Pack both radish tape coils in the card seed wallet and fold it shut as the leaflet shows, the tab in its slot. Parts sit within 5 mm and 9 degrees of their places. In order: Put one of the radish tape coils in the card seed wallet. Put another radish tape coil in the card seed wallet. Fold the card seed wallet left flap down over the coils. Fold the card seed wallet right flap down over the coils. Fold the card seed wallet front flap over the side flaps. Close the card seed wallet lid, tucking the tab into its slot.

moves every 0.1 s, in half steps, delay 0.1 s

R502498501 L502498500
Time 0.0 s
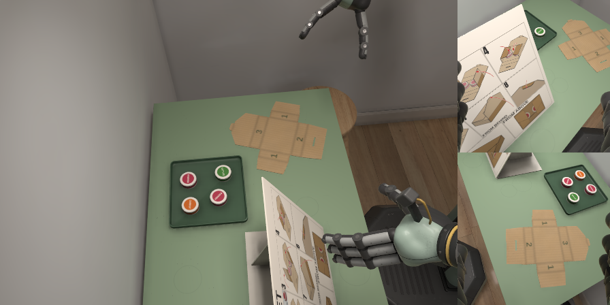C556 R557671443463564433407478530126t500425645i523574647m500574647r477574647e634661532 L550663324442560555569500573126t500576645i523426647m500426647r477426647e648647242

R502494500 L502494500
R502480500e500480500 L502480501e498482500
R504462501e500466500 L502462501e498466500
R504452501e502452501 L504452501e496460499
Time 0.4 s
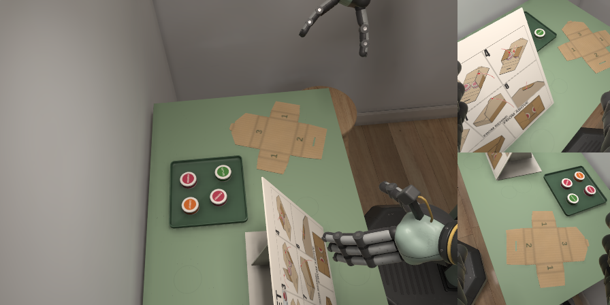C556 R557668443463564433407479530126t500425645i523574647m500574647r477574647e634659532 L550660324442560555569500573126t500576645i523426647m500426647r477426647e647646242

R504456499e502452501 L504456499e494464500
R502464500e500460500 L502462500e498464500
R500464500e500464500 L502464500e498464500
R502464501e500466500 L502466500e498466500
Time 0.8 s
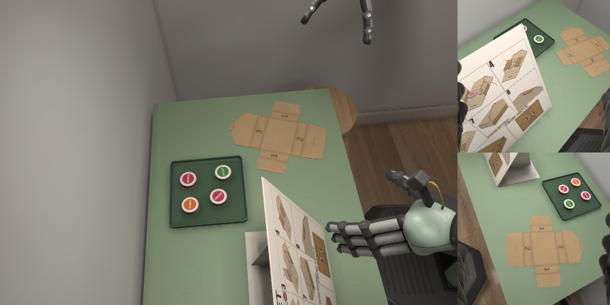C556 R557659443463565433407479530126t500425645i523574647m500574647r477574647e634649533 L550651324442560555569500573126t500576645i523426647m500426647r477426647e647637242

R502468501e500470500 L502468500e500466500
R504482499e497486497 L502480501e504470499
hold
hold
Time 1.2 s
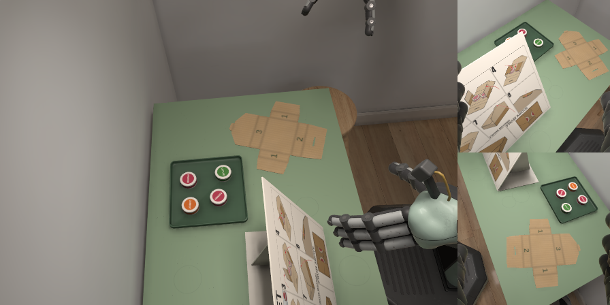C556 R557654443463564433407479530126t500425645i523574647m500574647r477574647e634643532 L550646324442560555569500573126t500576645i523426647m500426647r477426647e647630242

hold
hold
L504498499
Ri500503499r500503499
Ri500512495r500512495
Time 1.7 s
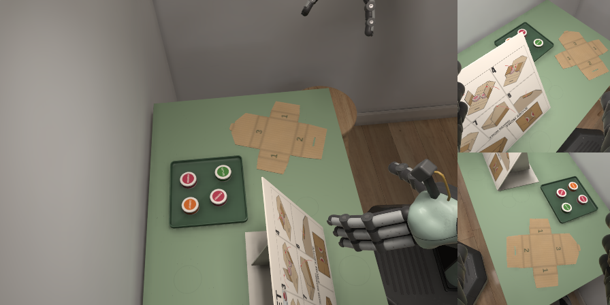C556 R557654443463564433407479530126t500425645i523574647m500574647r477574647e633643532 L550646324442560555569500573126t500576645i523426647m500426647r477426647e648630242

R502498501i500518491r500518491
Ri500518490r500518490
Ri500518487r500518487
hold
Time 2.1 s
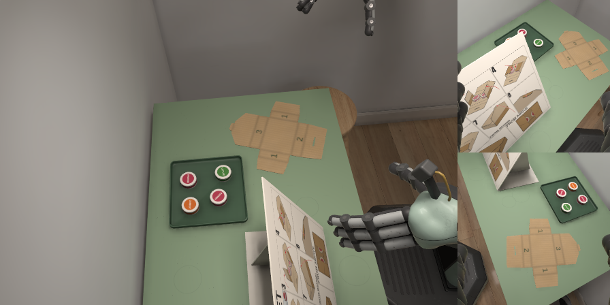C556 R557654443463564433407479530126t500425645i523590639m500574647r477590639e633643532 L550646324442560555569500573126t500576645i523426647m500426647r477426647e648630242

hold
hold
R498504499502494508500t500501500
R489508497506486515500t500504500m500496500
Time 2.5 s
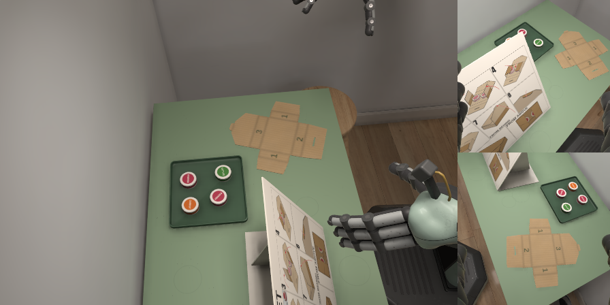C556 R557654443463564433407479530126t500424645i523602630m500574647r477602630e633643532 L550646324442560555569500573126t500576645i523426647m500426647r477426647e648630242

R480516493510476524500t500507500m500493500
R471520491513468534500t500510500m500490500
R465524486515464542500t500511500m500490500
R463526485518462545500t500509500m500490500
